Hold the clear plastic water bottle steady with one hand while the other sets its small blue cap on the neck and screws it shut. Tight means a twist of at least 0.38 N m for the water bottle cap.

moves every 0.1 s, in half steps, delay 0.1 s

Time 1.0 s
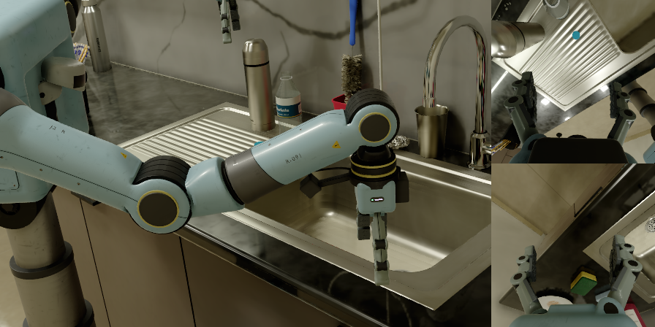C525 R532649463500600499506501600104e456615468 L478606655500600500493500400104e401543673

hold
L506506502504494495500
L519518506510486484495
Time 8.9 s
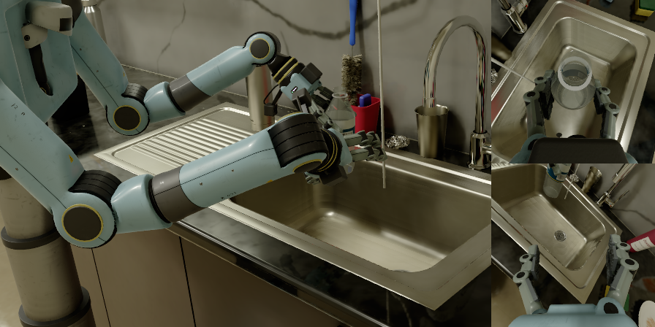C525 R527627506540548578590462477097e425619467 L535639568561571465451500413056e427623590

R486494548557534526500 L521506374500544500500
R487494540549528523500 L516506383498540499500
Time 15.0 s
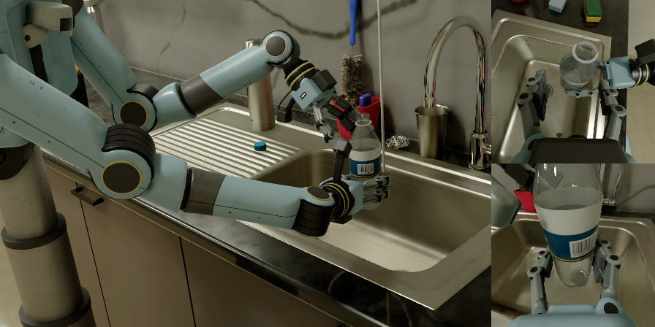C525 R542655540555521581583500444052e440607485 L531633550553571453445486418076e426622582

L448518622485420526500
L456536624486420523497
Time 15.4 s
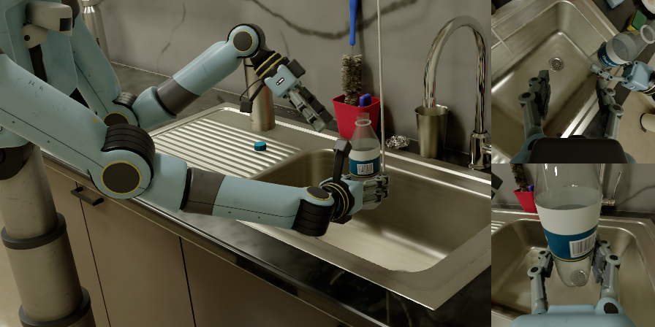C525 R542655540555521581583500444051e440607485 L521637574559577477499472404069e415627593

L460546626483420526500
L457544627480418527497
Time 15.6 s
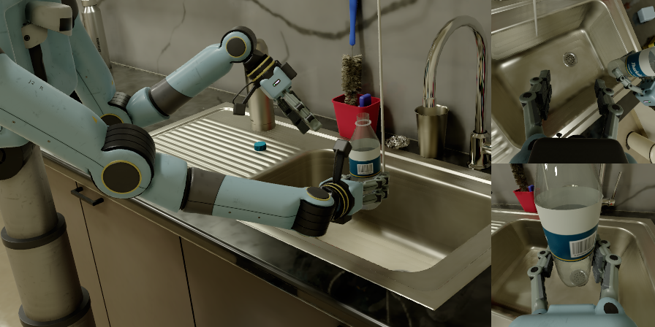C525 R542655540555521581583500444051e440607485 L517642586557581488527468410066e412628601

L453544626477418530500
L452544623475418532497
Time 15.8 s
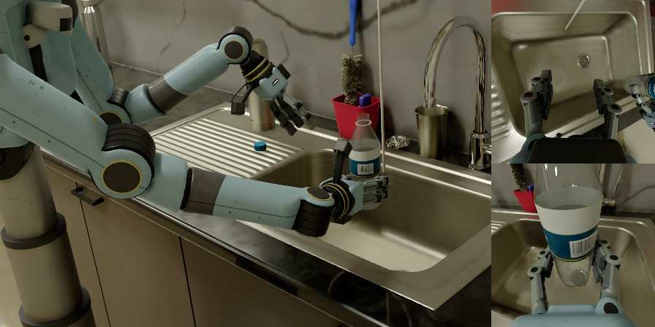C525 R542655540555521581583500444052e440607485 L513646599552586497555465424063e410627611

L453542621475418532500
L451544621476420534497
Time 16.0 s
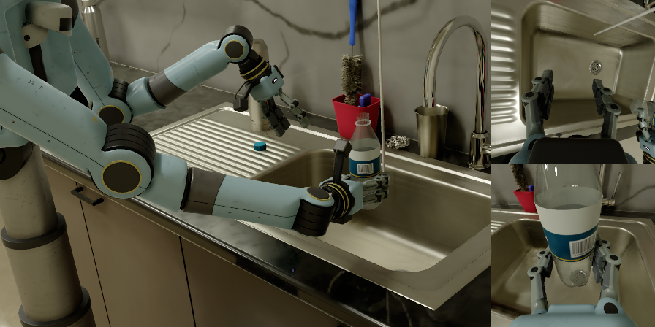C525 R542655540555521581583500444052e440607485 L508651611542591502577466446060e410624621

L449542620478422535500
L450542618478420533497
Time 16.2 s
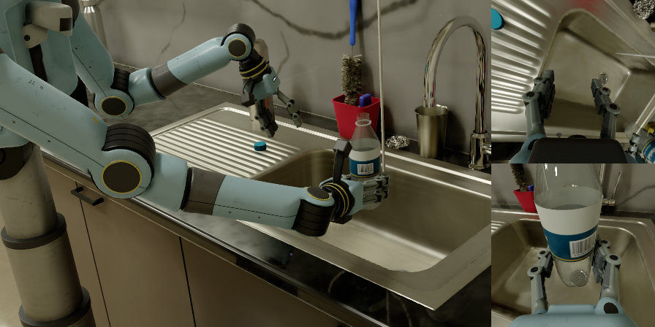C525 R542655540555521581583500444052e440607485 L503655623530595504592473472057e410619631

L451538614481418532500
L450536610483418530500
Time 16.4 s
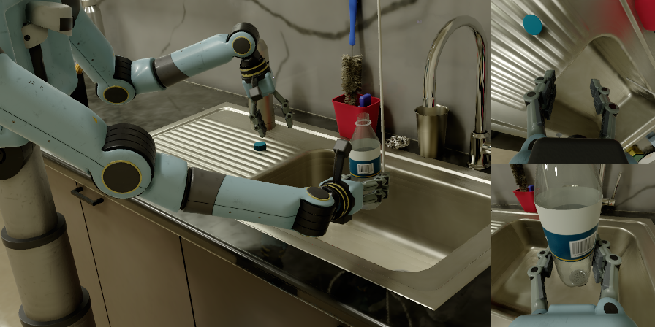C525 R542655540555521581583500444052e440607485 L498659635518598504598482501054e410615639

R500498500 L457526589487430525500
L467516565492448518500
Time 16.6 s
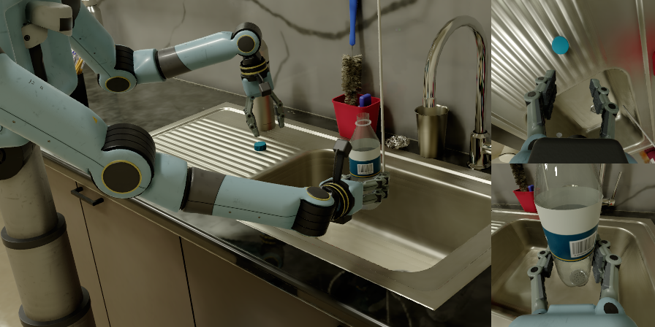C525 R542655540555521581583500444052e440607485 L493663646506600502595493529054e410611645

L480506533497470509500
L491502514
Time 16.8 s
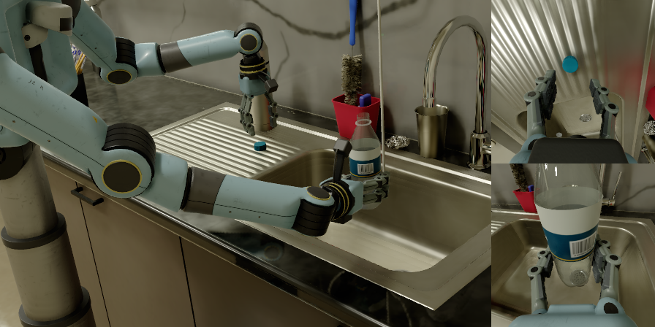C525 R542654540555521581583500444052e440607485 L490664650502600500591499542054e410609646

L497500501502498501500
hold
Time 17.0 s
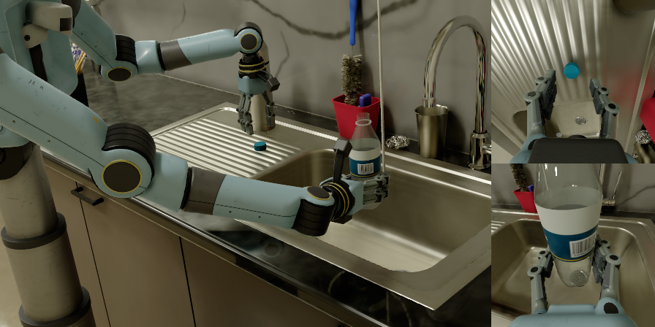C525 R542654540555521581583500444052e440607485 L489665652500600499588500547054e410609647

hold
hold
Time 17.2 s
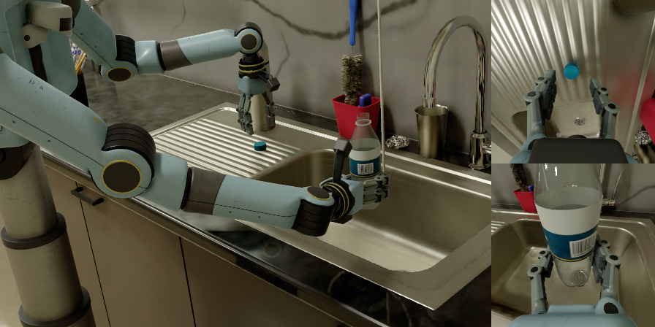C525 R542654540555521581583500444052e440607485 L489665652500600500588500547054e410609647

R498500499500500500492 L499516497500500500497
L497532497500500500494
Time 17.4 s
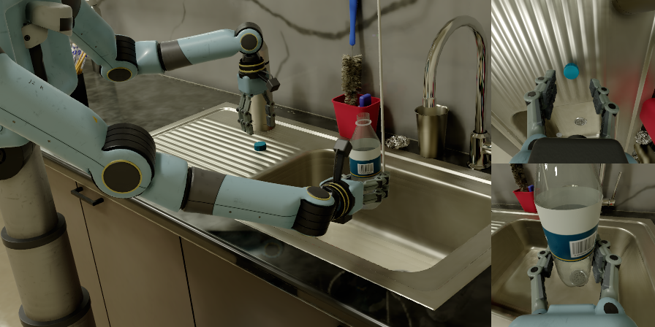C525 R542654540555521581583500444052e440607485 L489665652500600500588500547054e410609646

L497546497
R500498500500500500504 L496546499
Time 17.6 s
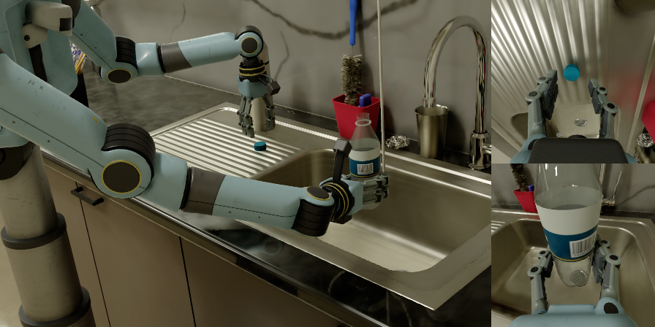C525 R542655540555521581583500444050e440607485 L489669652500600500588500547048e410611645

L497544497
L497536497
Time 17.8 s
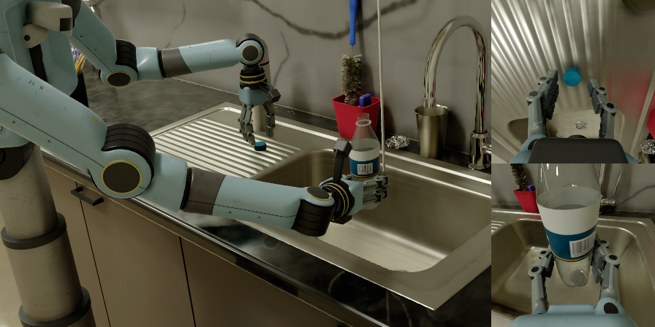C525 R542655540555521581583500444049e440607485 L489674652500600500588500547048e410612643

L499522497
hold
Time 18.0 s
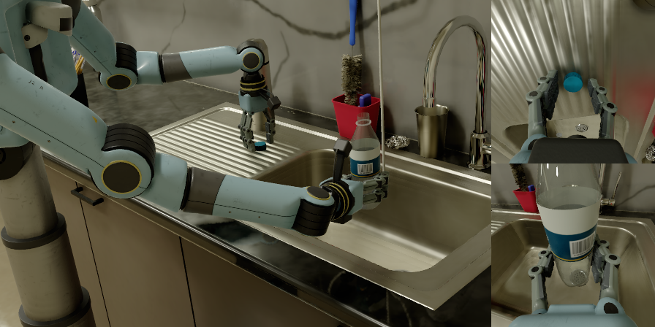C525 R542655540555521581583500444049e440607485 L489677651500600500588500547048e411613642

hold
L498498499500500500470
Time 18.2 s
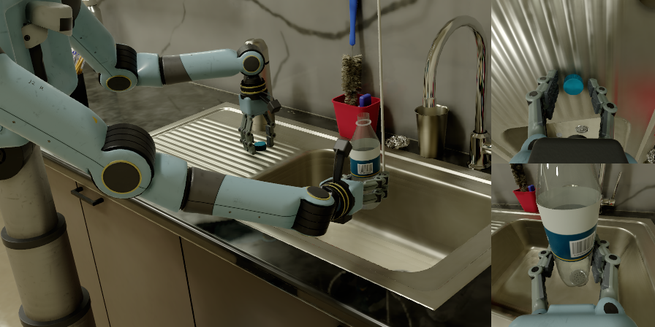C525 R542655540555521581583500444049e440607485 L489678651500600500588500547048e411613641

hold
hold
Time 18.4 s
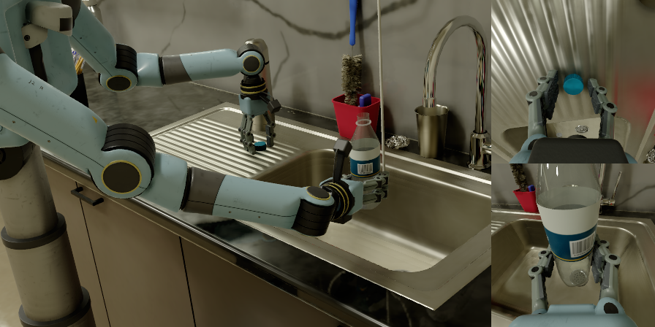C525 R542655540555521581583500444049e440607485 L489678651500600500588500547041e410613641

hold
hold
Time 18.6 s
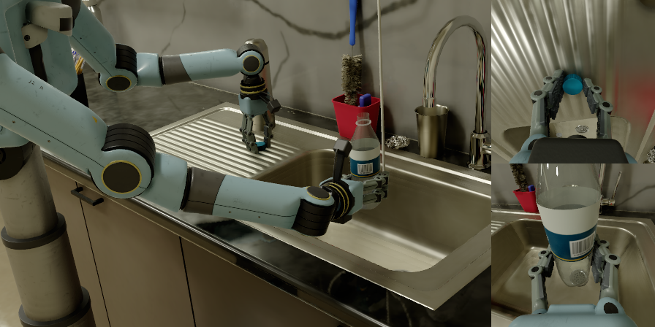C525 R542655540555521581583500444049e440607485 L489678651500600500588500547030e410613641

hold
hold
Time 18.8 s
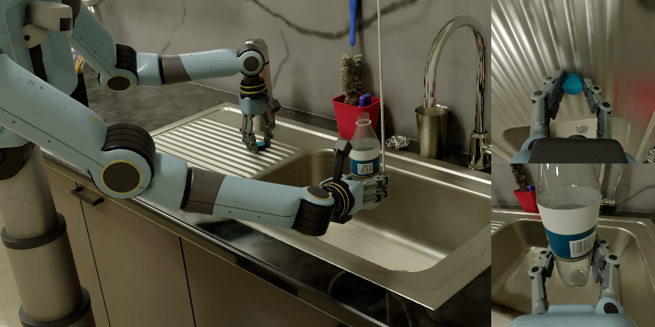C525 R542655540555521581583500444049e440607485 L489678651500600500588500547029e410613642

hold
L502476494506496489500
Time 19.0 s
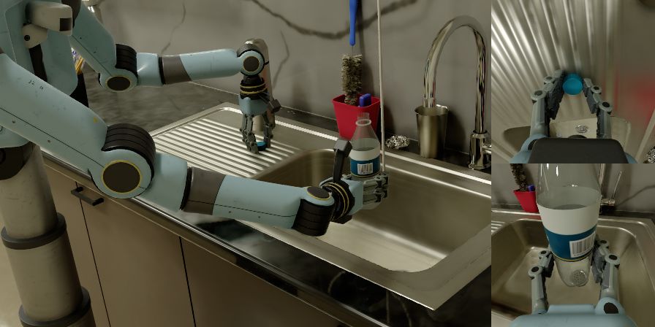C525 R542655540555521581583500444049e440607485 L489678651500600500588500547029e410613642

L508450482509490480500
L519432445506488470500
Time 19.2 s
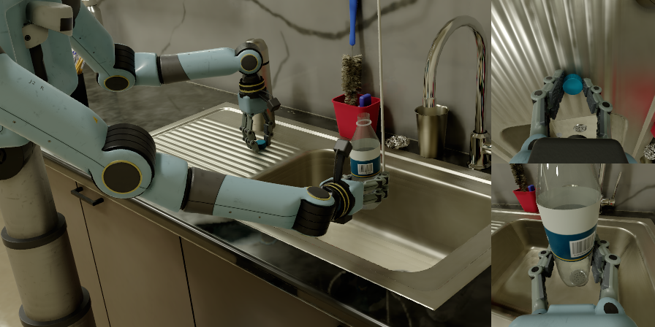C525 R542655540554521581583500444049e440607485 L489673650507600504587493549029e407613643

L532428412500490468500
L545432391496490469500
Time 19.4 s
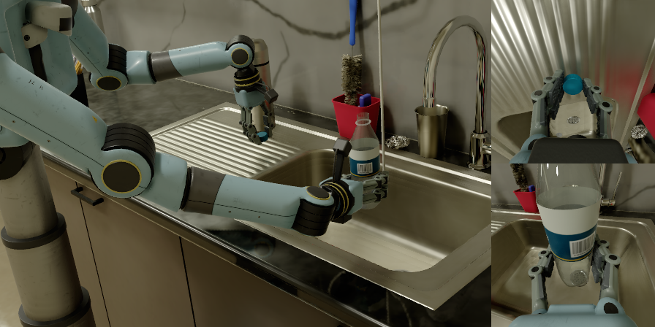C525 R542654540555521581583500444049e440607485 L492666642517598505583483552029e404614643

L555436388495488471500
L561438388493486472500
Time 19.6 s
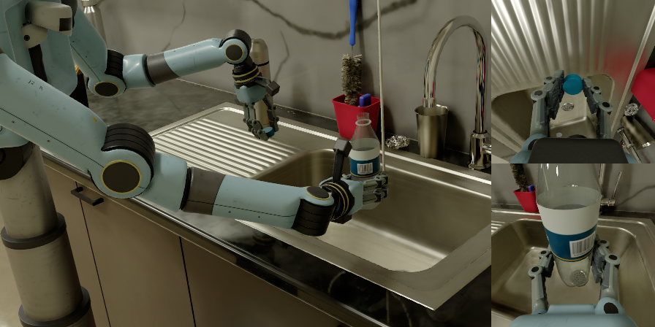C525 R542655540555521581583500444049e440607485 L498660631527596504579475556029e405618637

L563436388490486473500
L566434392487486475500
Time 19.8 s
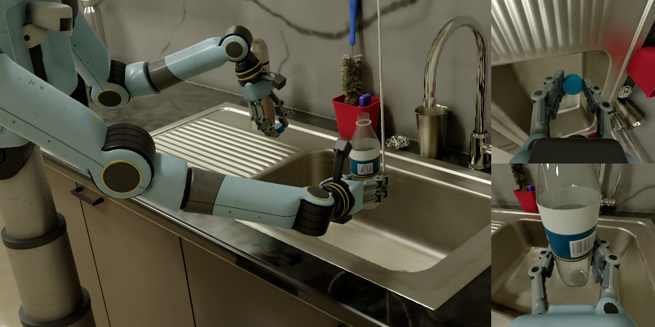C525 R542655540555521581583500444049e440607485 L503655622534594503575471559029e406620633

L566432393487486477500
L563432395483486482500
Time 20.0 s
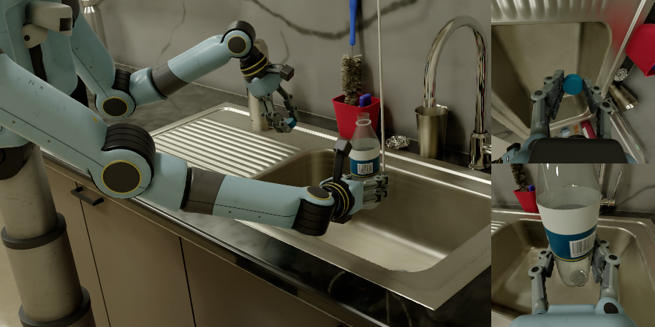C525 R542655540555521581583500444049e440607485 L511647609543590501568467566029e414624617

L558434391479486487500
L551436386477490494500
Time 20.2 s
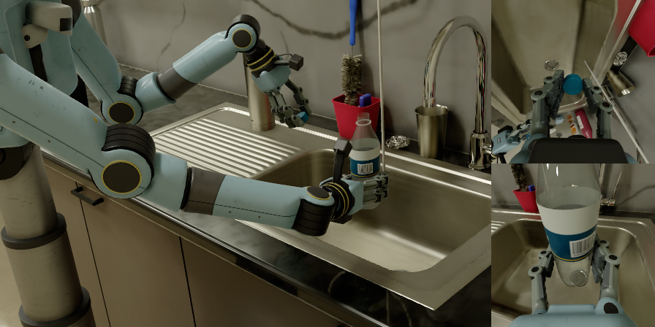C525 R542655540555521581583500444049e440607485 L517640598548588497563468571029e420624607

L544436384475492500500
L536434381472496507500
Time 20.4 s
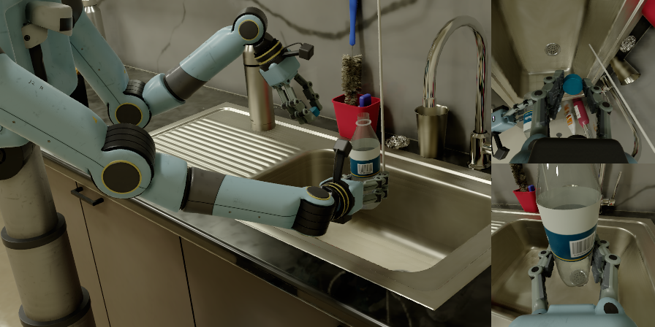C525 R542655540555521581583500444049e440607485 L522634586548587491560474575029e426623597

L530434379472498514500
L526434378477500520500
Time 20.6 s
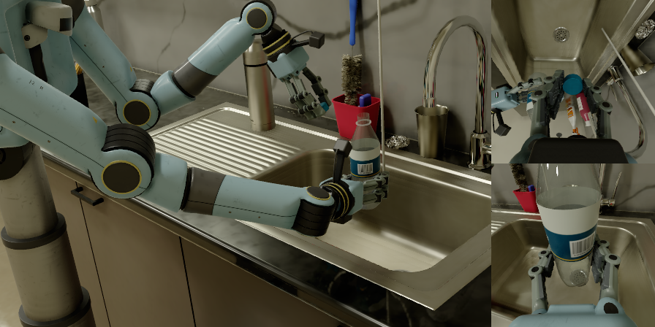C525 R542655540555521581583500444049e440607485 L526627574545588483560484578029e433619588

L526436380481500525500
L530440381489500532500
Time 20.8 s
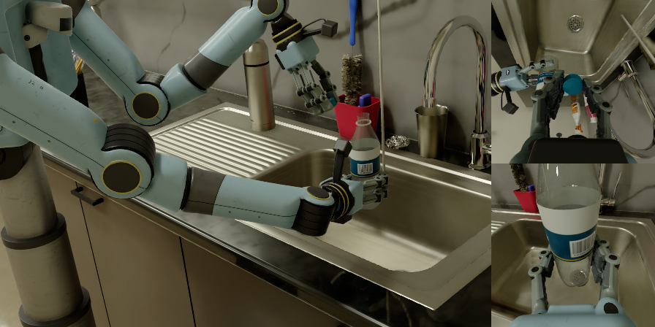C525 R542655540555521581583500444049e440607485 L528621562537590477561495579029e441612579

L532446386499498540500
L531464409516494541500
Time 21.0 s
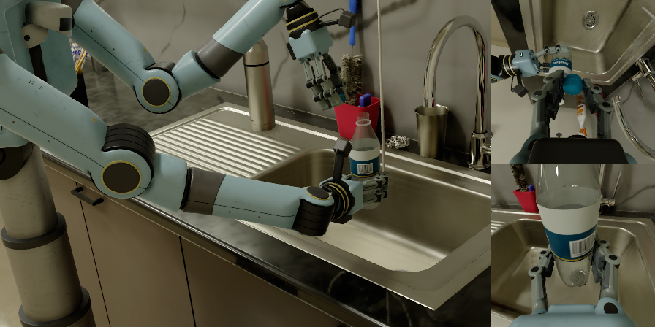C525 R542655540555521581583500444049e440607485 L532616550524594476561504579029e450601572

L527480433529490539500
L517494461531490532500
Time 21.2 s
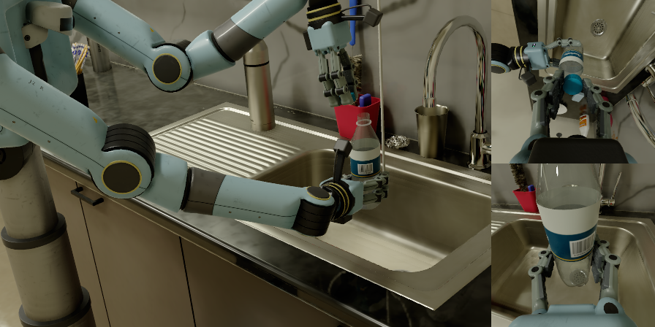C525 R542655540555521581583500444049e440607485 L535614543510598486558506581029e458588566

L510496484528492522500
L503500499518496510500
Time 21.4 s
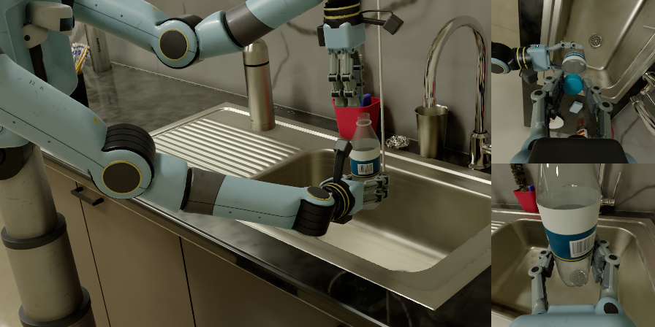C525 R542655540555521581583500444049e440607485 L536613540502600496555502583029e462578563

L499500504508498503500
hold
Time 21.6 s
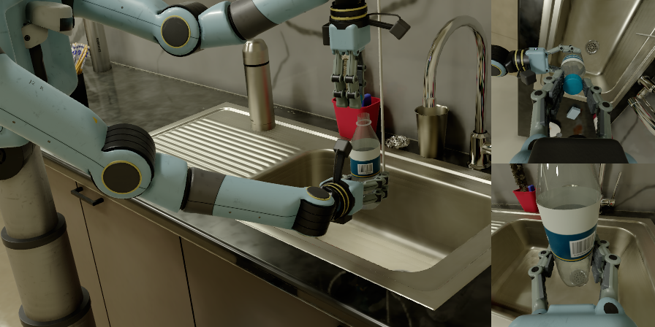C525 R542655540555521581583500444049e440607485 L536613541500600500554500584029e463576563

L499500502
hold
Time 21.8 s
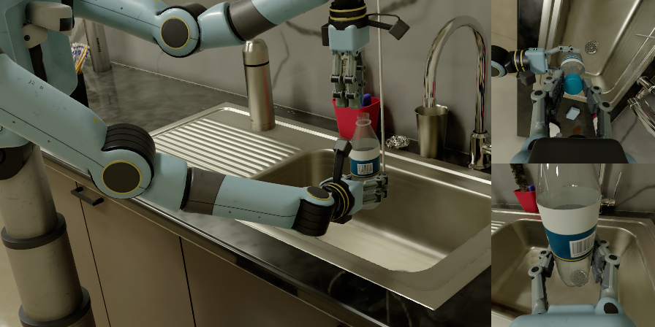C525 R542655540555521581583500444049e440607485 L536613541500600500554500584029e462577563

hold
L514510490
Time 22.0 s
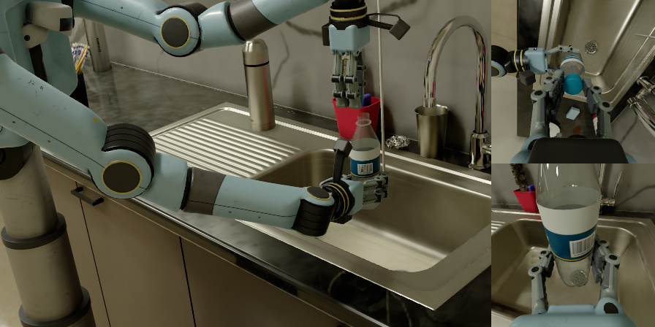C525 R542655540555521581583500444049e440607485 L536613541500600500554500584029e463576563

L525518481
L522520484
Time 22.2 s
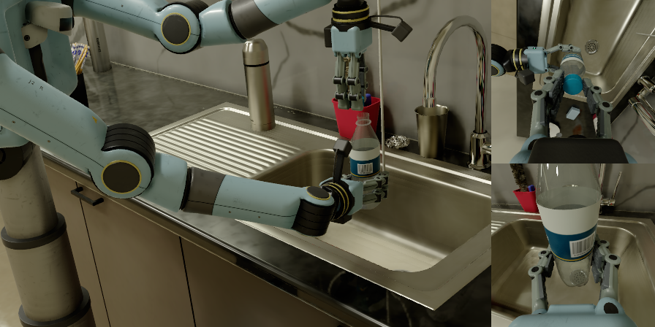C525 R542654540555521581583500444049e440607485 L538615539500600500554500584029e464572563

L511516493
L502516501
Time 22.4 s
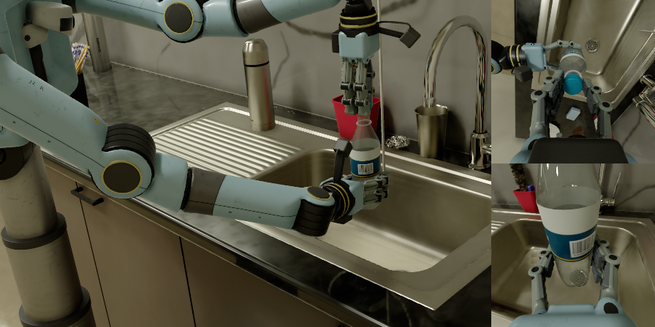C525 R542655540555521581583500444049e440607485 L540617538500600500554500584029e465570563

L497518501500500500500
hold
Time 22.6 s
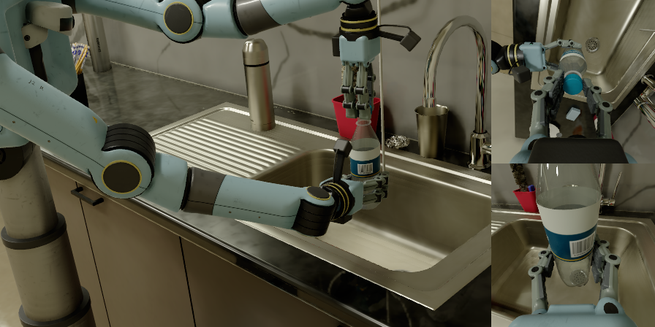C525 R542654540555521581583500444049e440607485 L540619538500600500554500584029e465571563

hold
L500500500
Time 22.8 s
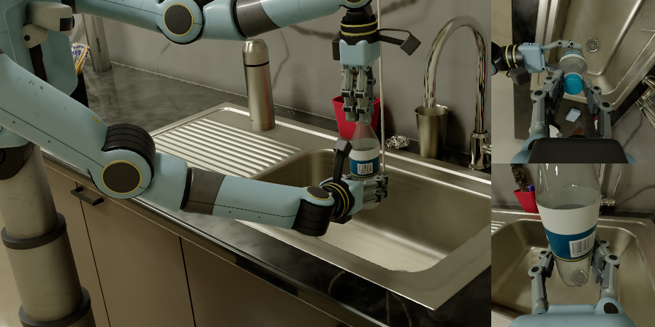C525 R542655540555521581583500444049e440607485 L540620538500600500554500584029e465571563

hold
hold
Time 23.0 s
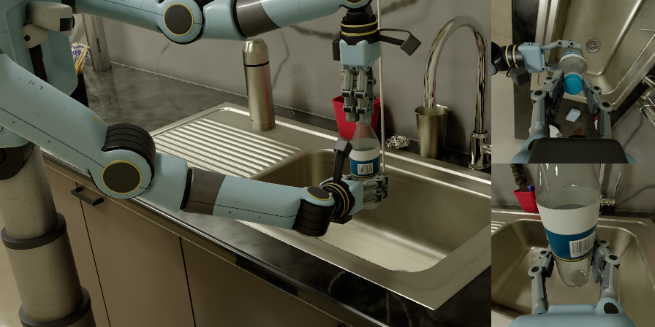C525 R542655540555521581583500444049e440607485 L540620538500600500554500584029e465570563

hold
L498500499500516500500
L497500501500546500500
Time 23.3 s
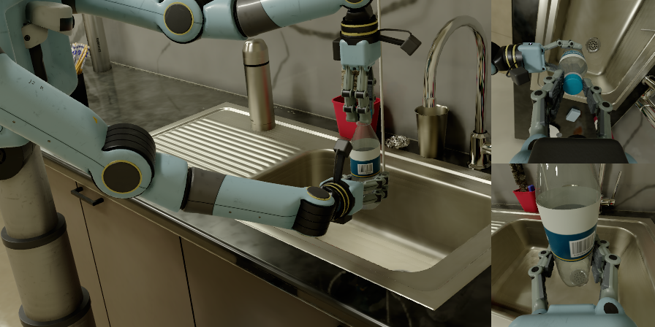C525 R542655540555522581583500444049e440607485 L540620538500600500555500584029e465570563

L497500501502578501500
L500502500502598501500
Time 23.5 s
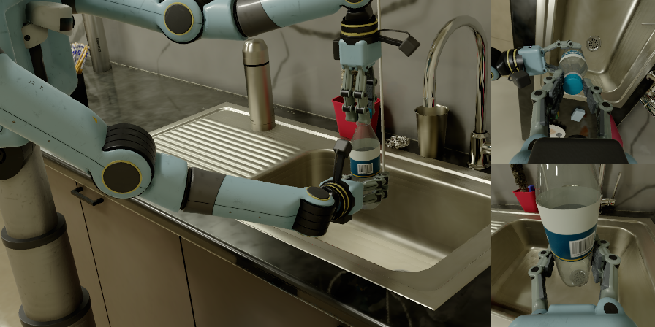C525 R542655540555521581583500444049e440607485 L540620538500600500570500571029e465570563

L500502500500608500500
L498502499500610500500
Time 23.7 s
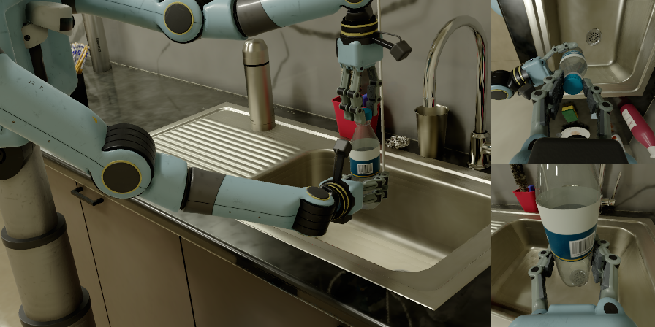C525 R542655540555521581583500444049e440607485 L540620538500600500591500542029e465570563

L497500501501610498500
L497500501501610498500
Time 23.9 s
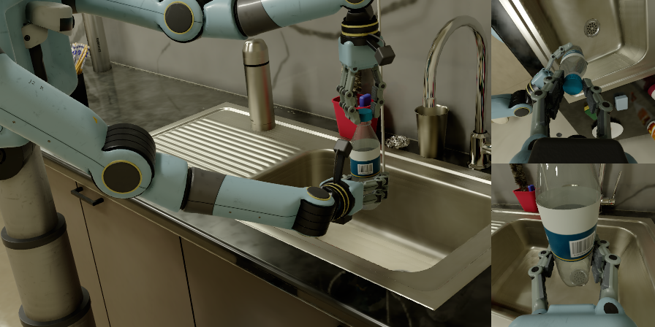C525 R542655540555521581583500444049e440607485 L540620538500600500600500505029e465570563

L497502501500612500500
L500502500502612501500
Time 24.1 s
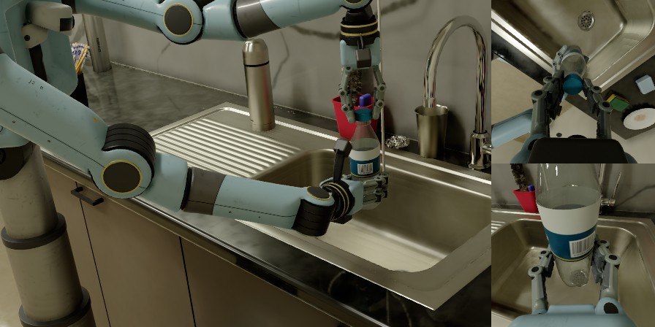C525 R542655540555522581583500444049e440607485 L540620538500600499595500467029e465571563

L500502500503610499500
L500500500501610498500
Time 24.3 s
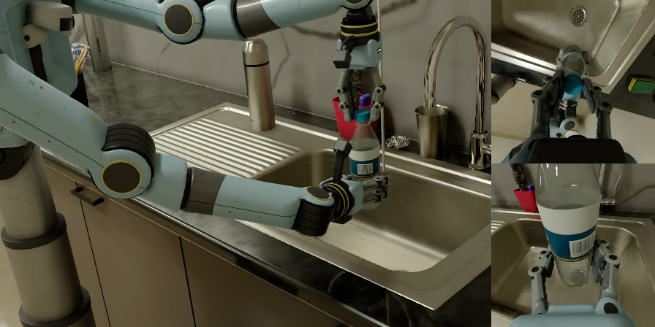C525 R542655540555522581583500444049e440607485 L540620538500600500575500434029e465570563

L497500501500610500500
L499500502502612501500
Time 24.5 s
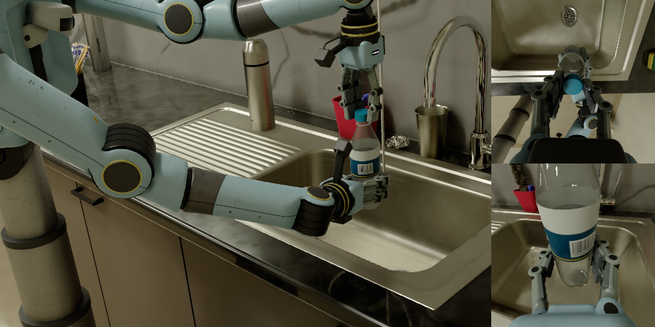C525 R542655540555522581583500444049e440607485 L540620538500600499545500411029e465570563

L500502500503612499500
L500502500501610498500
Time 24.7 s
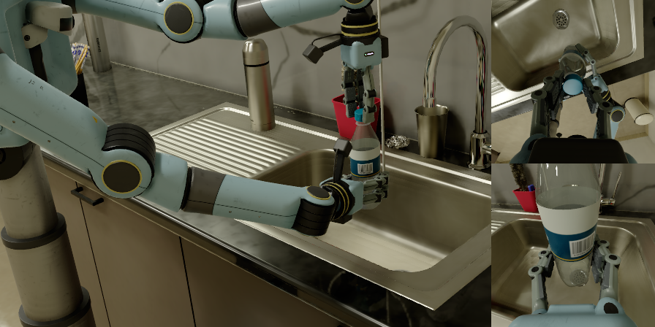C525 R542655540555522581583500444049e440607485 L540620538499600500508500400029e465570563

L498500499500610500500
L499500502500610500500
